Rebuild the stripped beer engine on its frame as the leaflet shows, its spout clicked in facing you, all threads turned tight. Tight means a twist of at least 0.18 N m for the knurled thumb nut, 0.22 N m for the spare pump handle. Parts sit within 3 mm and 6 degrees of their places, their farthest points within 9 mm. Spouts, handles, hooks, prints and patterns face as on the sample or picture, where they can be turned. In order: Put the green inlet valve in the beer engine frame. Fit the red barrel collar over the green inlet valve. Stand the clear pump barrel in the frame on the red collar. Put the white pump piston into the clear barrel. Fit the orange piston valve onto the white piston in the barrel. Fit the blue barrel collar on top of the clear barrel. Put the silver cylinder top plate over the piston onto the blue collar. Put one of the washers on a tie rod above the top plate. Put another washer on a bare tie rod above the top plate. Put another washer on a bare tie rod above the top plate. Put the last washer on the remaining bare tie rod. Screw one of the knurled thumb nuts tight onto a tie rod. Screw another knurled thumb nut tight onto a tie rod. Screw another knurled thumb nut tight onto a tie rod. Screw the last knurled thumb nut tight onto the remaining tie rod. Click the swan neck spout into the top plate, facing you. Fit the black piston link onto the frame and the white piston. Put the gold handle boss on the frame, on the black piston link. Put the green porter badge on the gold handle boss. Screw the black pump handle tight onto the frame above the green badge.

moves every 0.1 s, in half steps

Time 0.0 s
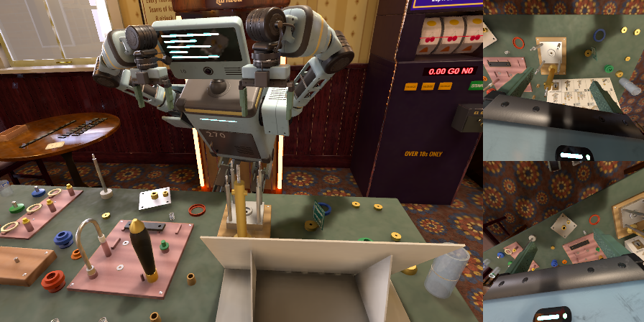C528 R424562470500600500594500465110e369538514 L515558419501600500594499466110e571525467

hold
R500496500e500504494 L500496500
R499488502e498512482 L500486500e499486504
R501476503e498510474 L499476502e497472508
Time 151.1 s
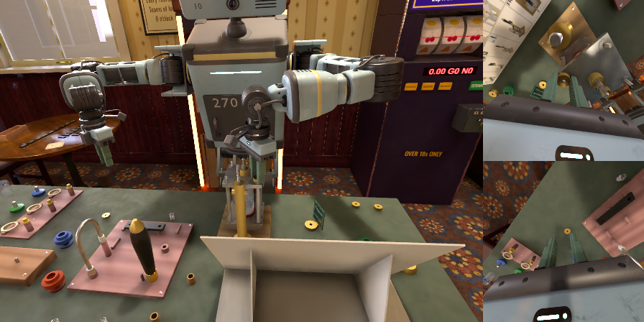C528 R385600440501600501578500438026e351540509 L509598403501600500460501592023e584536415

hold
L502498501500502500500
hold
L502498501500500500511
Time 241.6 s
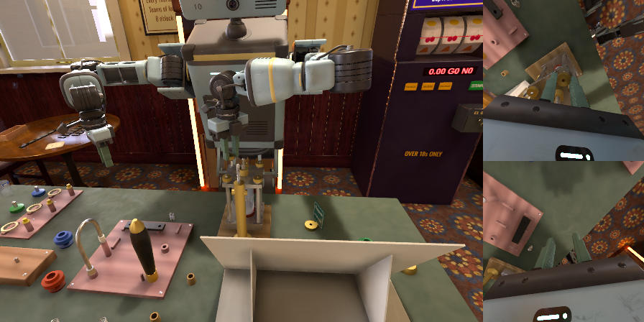C528 R385600440501600501432500574034e351539509 L490593427501600499578499562024e563530412

L500504500
L502510501
L500512500
L500510500
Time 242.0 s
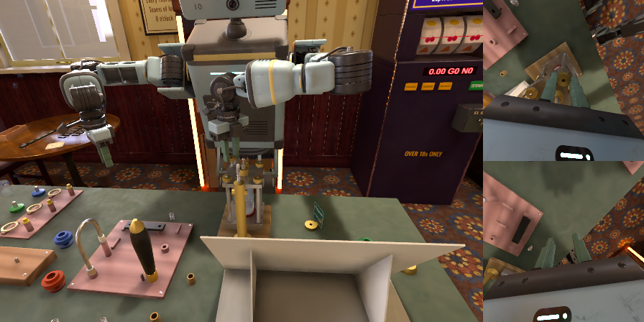C528 R385600440501600501432500574034e351539509 L490594427502600499578499562024e563531412

L500506500
hold
hold
L500506500
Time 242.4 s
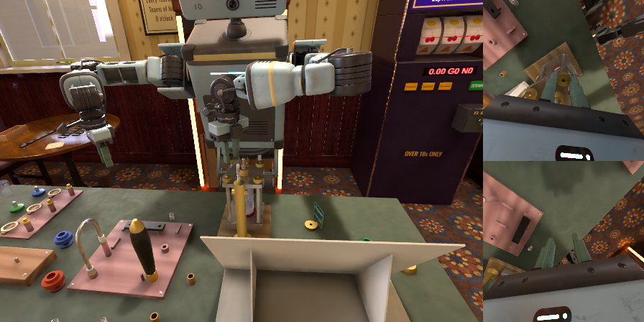C528 R385600440501600501432500574034e351539509 L490595427501600499578499562024e563531411

L500512500
L500514500
L500512500
L500508500
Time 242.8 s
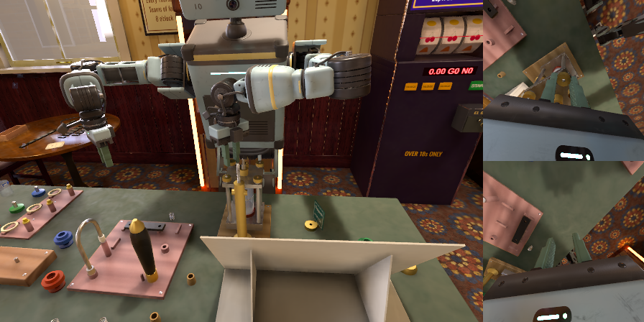C528 R385600440501600501432500574034e351539509 L490598427502600499578499562024e563533411

L498504499500506500500
L498504499500542500500
L498504499500582500500
L498504499500600500500e498500499
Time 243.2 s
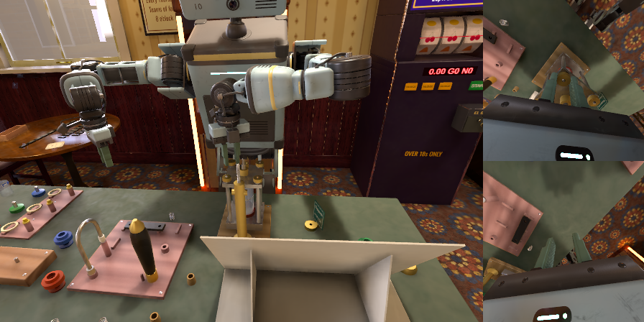C528 R385600440501600501432500574034e351539509 L490598427502600499596498527024e563533411

L500504500500604500500
L500504500500604500500
L500504500500604500500
L500504500500604500500e500502500
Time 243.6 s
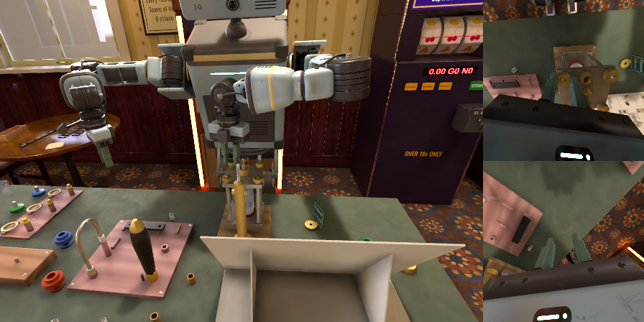C528 R385600440501600501432500574034e351539509 L490598427502600499587498451024e563534411

L500504500500604500500
L500504500500602500500
L500504500500602500500
L501504498500604500500e500500500
